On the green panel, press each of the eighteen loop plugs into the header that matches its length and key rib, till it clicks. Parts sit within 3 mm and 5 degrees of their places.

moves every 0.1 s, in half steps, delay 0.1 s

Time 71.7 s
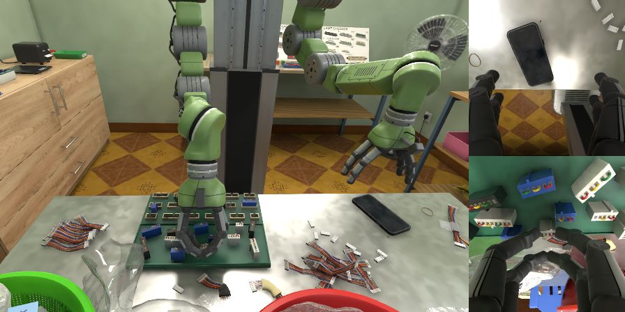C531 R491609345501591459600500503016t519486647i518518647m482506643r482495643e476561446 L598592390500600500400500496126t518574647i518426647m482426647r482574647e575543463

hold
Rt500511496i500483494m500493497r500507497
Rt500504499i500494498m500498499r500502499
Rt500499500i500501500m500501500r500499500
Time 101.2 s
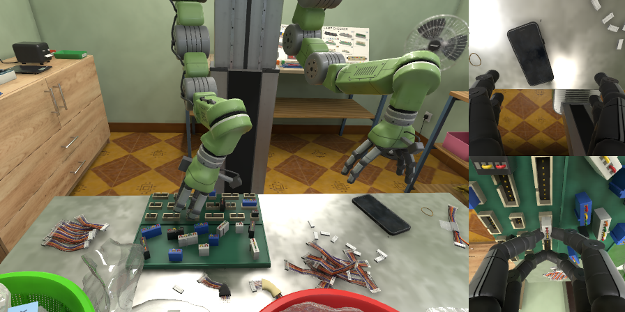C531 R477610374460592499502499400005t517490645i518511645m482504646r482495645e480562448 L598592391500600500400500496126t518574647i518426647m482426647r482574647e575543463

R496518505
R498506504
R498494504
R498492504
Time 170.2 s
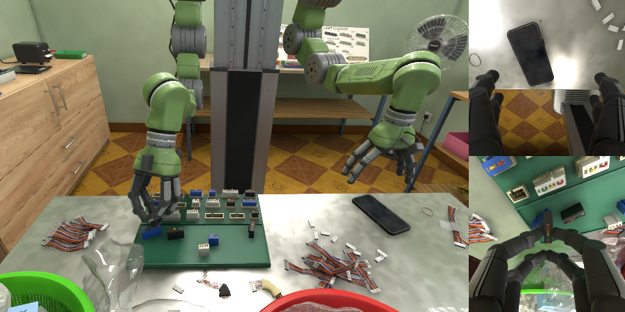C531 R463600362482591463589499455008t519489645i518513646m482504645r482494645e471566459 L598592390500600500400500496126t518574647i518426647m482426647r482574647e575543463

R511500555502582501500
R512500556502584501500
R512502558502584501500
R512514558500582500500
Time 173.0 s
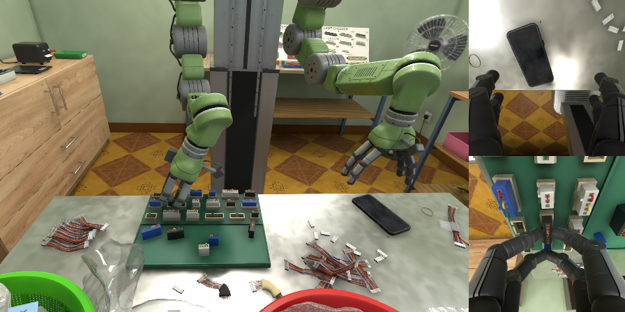C531 R467610384458591497504499400008t519489645i518512646m482504645r482494645e475567460 L598592390500600500400500496126t518574647i518426647m482426647r482574647e575543463

hold
Rt500520490i500470483m500472482r500528482
Rt500507497i500489495m500490495r500511495
Rt500499500i500500501m500501500r500499500
Rt500499500i500501500
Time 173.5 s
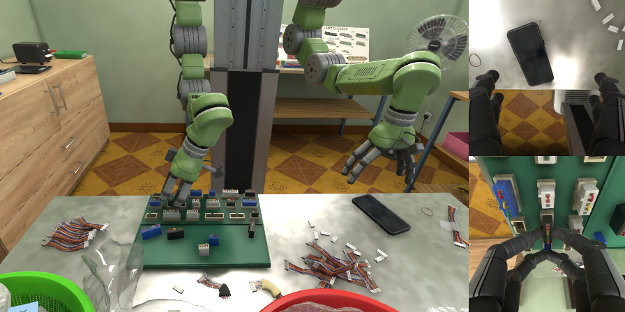C531 R467609384458591497504499400011t519487646i518514646m482505646r482493646e475567460 L598592390500600500400500496126t518574647i518426647m482426647r482574647e575543463

Rt500499500i500501500m500501500r500499500
Rt500499499i500502499m500501499r500499499
Rt500495500i500504500m500506500r500494500
Rt500495500i500504499m500510500r500491500
Ri500502500m500510501r500492501
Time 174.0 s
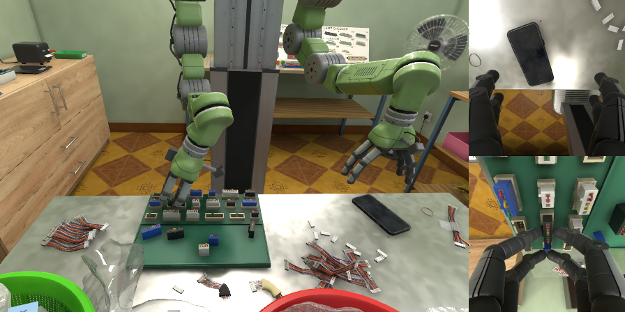C531 R467609384458591497504499400018t519483646i518517646m482509645r482489646e475567460 L598592390500600500400500496126t518574647i518426647m482426647r482574647e575543463

Rt500500501
R499498502
R499488502
R496480494500496500500t500501500i500498500m500500501
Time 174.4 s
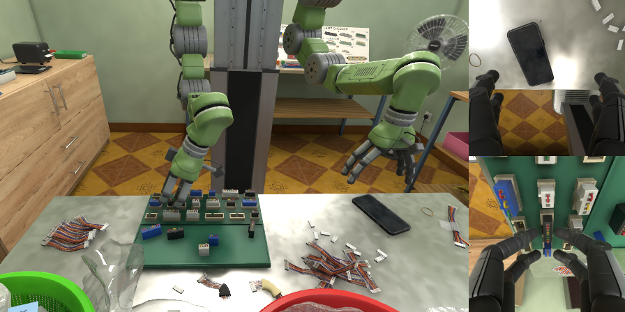C531 R467609384458591497504499400021t519482647i518519646m482517646r482483646e475567460 L598592390500600500400500496126t518574647i518426647m482426647r482574647e575543463

R481474454501476498500t500503499i500496499m500496499r500505499
R465474410503454499500t500501500i500499500m500499500r500501500
R456482387503444499500r500499500
R455492384499444497500t499508498
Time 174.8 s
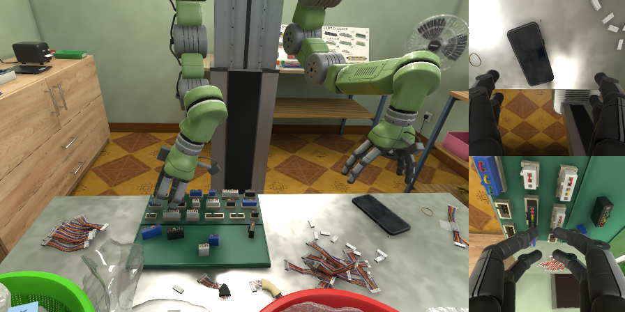C531 R462604372460591490525500403021t519479648i518516646m482516646r482485646e474564450 L598592391500600500400500496126t518574647i518426647m482426647r482574647e575543463

R473502429499464497500
R489500475m500501500
R499498502
hold
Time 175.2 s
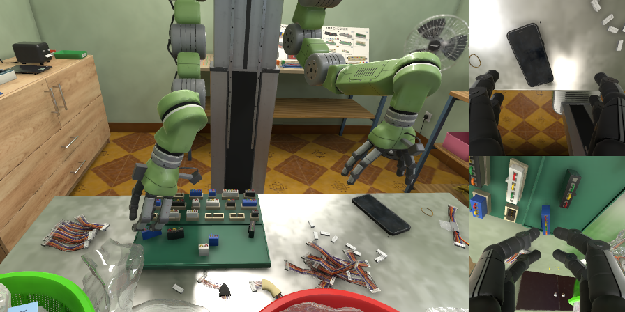C531 R457604359464592483545501411018t518483646i518517646m482517646r482483646e473562446 L598592390500600500400500496126t518574647i518426647m482426647r482574647e575543463

hold
hold
R500502500
R502502501
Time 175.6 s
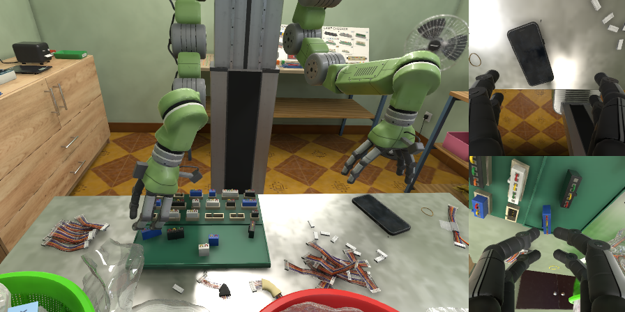C531 R458604359464591482545500411018t518483646i518517646m482517646r482483646e473562446 L598592390500600500400500496126t518574647i518426647m482426647r482574647e575543463

hold
hold
R499498502
hold
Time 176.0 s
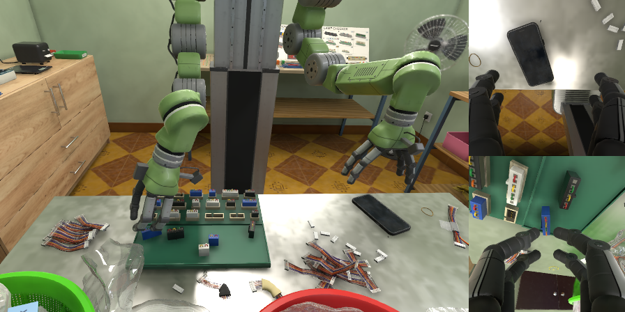C531 R458604359464591482545500411018t518483646i518517646m482517646r482483646e473562446 L598592390500600500400500496126t518574647i518426647m482426647r482574647e575543463

R499506502
R499518502
R499524502
R499520502
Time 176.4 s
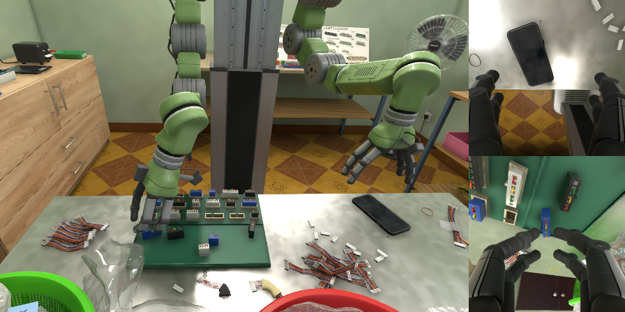C531 R458607359464591482545500411018t518483646i518517646m482517646r482483646e473563446 L598592390500600500400500496126t518574647i518426647m482426647r482574647e575543463

R499510502t500505500i500496500m500495500r500504500
R499502502
Rt500505500i500496500m500495500r500505500
Rt500505500i500496500m500495500r500505500
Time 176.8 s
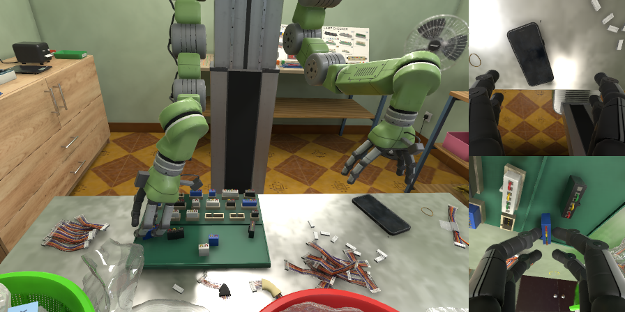C531 R458609359464591482545500411012t518487646i518515646m482514647r482485646e473563446 L598592390500600500400500496126t518574647i518426647m482426647r482574647e575543463

Rt500499500i500501500m500495500r500505500
Rt500499500m500495500r500505500
Rm500495500r500505500
Rm500496500r500505500
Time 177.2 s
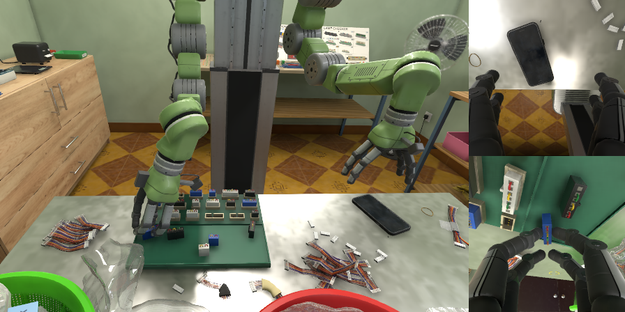C531 R458609359464591482545500411011t518487647i518515647m482508647r482491647e473563446 L598592390500600500400500496126t518574647i518426647m482426647r482574647e575543463

Rt500507497i500492497m500492496r500507496
Rt500518492i500476489m500477487r500522487
Rt500526486i500464479m500465476r500534476
Rt500527484i500462476m500464473r500536474
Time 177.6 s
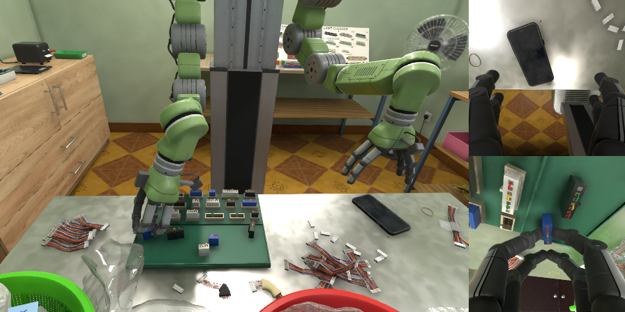C531 R458609359464591482545500411006t518490646i518513646m482505646r482494645e473563446 L598592390500600500400500496126t518574647i518426647m482426647r482574647e575543463

R499490502
R499476502
R507464505
R519460511500506500500
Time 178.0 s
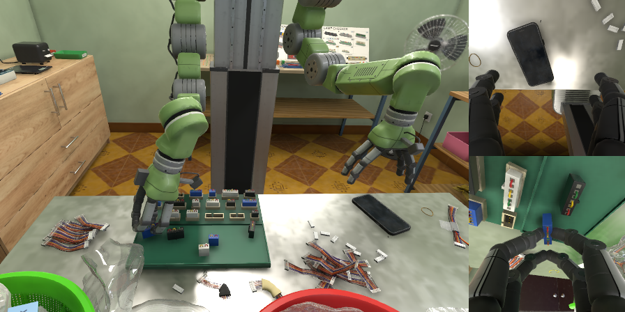C531 R458606359464591482545500411005t518491646i518512645m482504645r482495645e473562446 L598592390500600500400500496126t518574647i518426647m482426647r482574647e575543463

R539466520500514500500
R566482529500524500500
R584494537500530500500
R590500540502534501500
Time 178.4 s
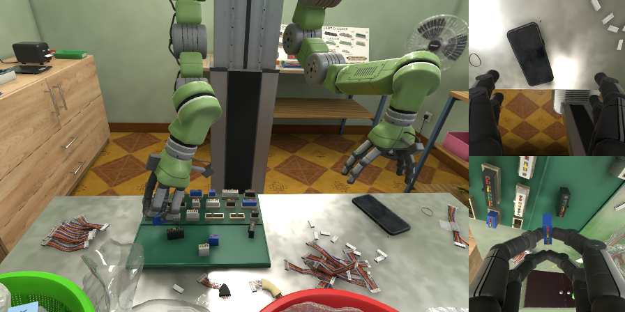C531 R468601364462591486534499406005t518491646i518512645m482504645r482495645e478561446 L598592390500600500400500496126t518574647i518426647m482426647r482574647e575543463

R591500541502534501500
R591498541500534500500
R576506536500528500500
R552522525501520498500
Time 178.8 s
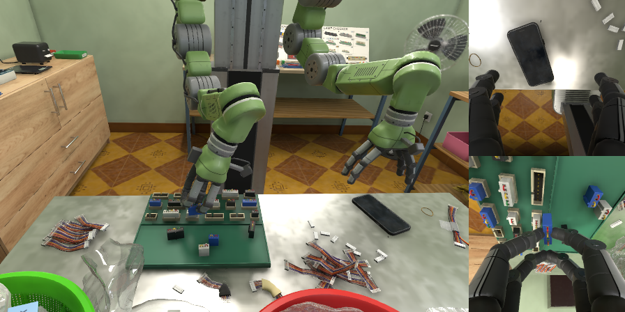C531 R487601372459591495510499401005t518491646i518512645m482504645r482495645e485559445 L598592390500600500400500496126t518574647i518426647m482426647r482574647e575543463

R528528515501512498500
R510524507
R501514503
hold
